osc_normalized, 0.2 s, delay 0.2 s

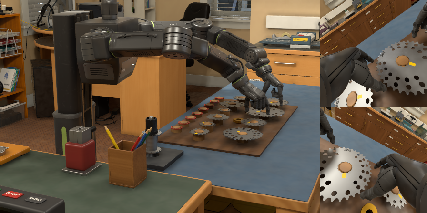R 628 -14 56, 8 24 -97, 95 -32 0, 47, tips 13 -1 105, 13 80 105, 5 37 62, -8 34 55, -18 33 50. L 675 124 58, -8 -23 -97, -95 32 0, 44, tips 13 -1 106, 13 -80 106, 5 -36 62, -8 -34 55, -18 -33 50. Base. Camera 715 -1845 557, -23 94 -26, 97 24 -1

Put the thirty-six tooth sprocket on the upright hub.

[0.001, -0.001, -0.013, -0.013, -0.005, 0.014, -0.21, 0.000, 0.000, 0.000, 0.000, 0.000, 0.000, 0.000, 0.000, 0.000, 0.000, 0.000, 0.000, 0.000, 0.000, 0.000, 0.005, 0.001, -0.016, 0.000, 0.000, 0.000, -0.05, 0.001, 0.040, -0.008, 0.000, -0.033, -0.007, 0.000, 0.005, 0.008, 0.001, 0.000, 0.013, -0.002, 0.001, 0.004, 0.000, 0.000, 0.000]
